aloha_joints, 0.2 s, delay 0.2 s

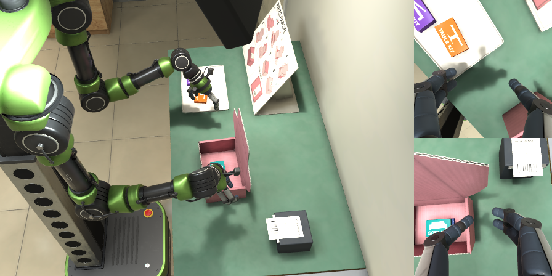R joints 2 -2 111 43 -88 81, 533 -153 137, 44 4 -90, 8 -100 0, 33, tips 0 -26 146, 12 25 146, -12 25 147. L joints 15 -9 115 28 -76 122, 469 285 105, 12 13 -98, 76 -65 1, 93, tips 0 56 145, 12 -55 147, -12 -55 146. Torso joints 698. Base. Camera 448 -878 1434, 1 59 -80, 100 -6 -3
[0.259, -0.155, 2.014, 0.492, -1.323, 2.121, 0.74, 0.000, 0.056, 0.145, 0.012, -0.055, 0.147, -0.012, -0.055, 0.146, 0.030, -0.040, 1.937, 0.743, -1.540, 1.407, 0.27, 0.000, -0.026, 0.146, 0.012, 0.025, 0.146, -0.012, 0.025, 0.147, 0.698, 0.000, 0.000, 0.000]

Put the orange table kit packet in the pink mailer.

[0.466, -0.121, 1.881, 0.360, -1.143, 2.361, 0.74, 0.000, 0.056, 0.145, 0.012, -0.055, 0.147, -0.012, -0.055, 0.146, 0.030, -0.040, 1.937, 0.743, -1.540, 1.407, 0.27, 0.000, -0.026, 0.145, 0.012, 0.025, 0.147, -0.012, 0.025, 0.147, 0.698, 0.000, 0.000, 0.000]
